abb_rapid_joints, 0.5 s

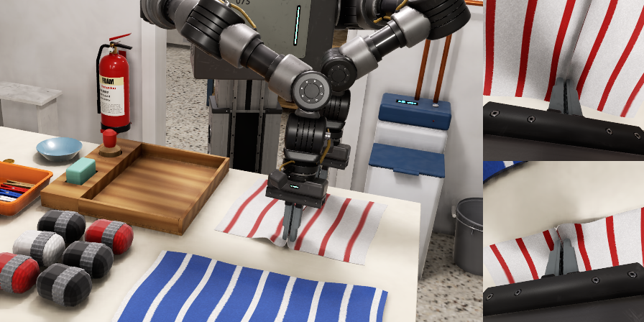R joints 96 -11 -123 61 -64 12 12, 616 -13 15, 16 -8 -98, -47 -88 0, 3. L joints 104 9 -126 118 -51 -12 -15, 451 83 15, 16 -9 -98, -47 -88 0, 3. Torso joints 752. Base. Camera 1619 -287 658, -89 15 -43, 13 99 6
T_ROB_R: MoveAbsJ [96.2,-10.5,-123.0,60.5,-64.4,11.7,12.4], vmax, fine, tool0;
T_ROB_R: g_MoveTo 2.6;
T_ROB_L: MoveAbsJ [104.3,8.8,-125.6,117.6,-51.4,-11.6,-14.7], vmax, fine, tool0;
T_ROB_L: g_MoveTo 2.7;
Set_torso [752.4];
Set_base [0.0,0.0,0.0];

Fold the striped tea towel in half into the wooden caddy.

T_ROB_R: MoveAbsJ [102.4,-9.5,-121.8,64.6,-66.1,15.4,13.6], vmax, fine, tool0;
T_ROB_R: g_MoveTo 4.0;
T_ROB_L: MoveAbsJ [110.6,9.8,-122.1,120.8,-53.6,-6.2,-11.7], vmax, fine, tool0;
T_ROB_L: g_MoveTo 4.9;
Set_base [-0.1,0.0,0.0];
